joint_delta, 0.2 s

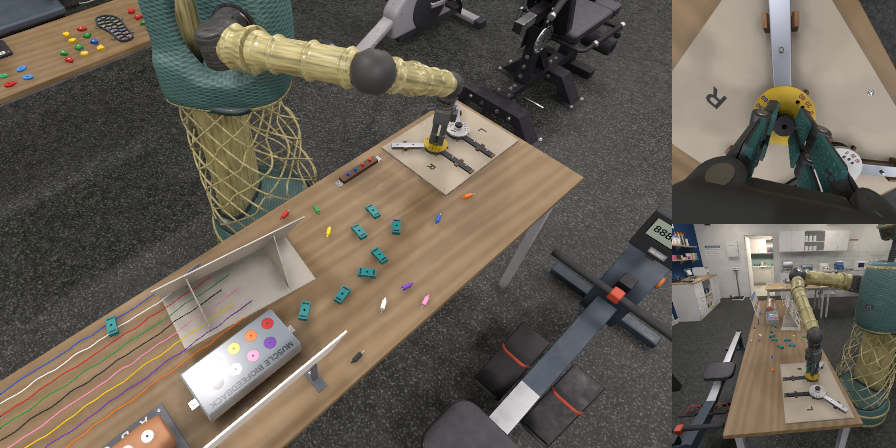R joints 102 17 54 93 -78 -58 -111, 754 18 62, 0 0 -100, 2 100 0, 24. Torso joints 687. Base. Camera 772 -1347 1232, -18 59 -79, 96 29 0

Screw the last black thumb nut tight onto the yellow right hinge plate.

R509492485500513513760496 B500500500
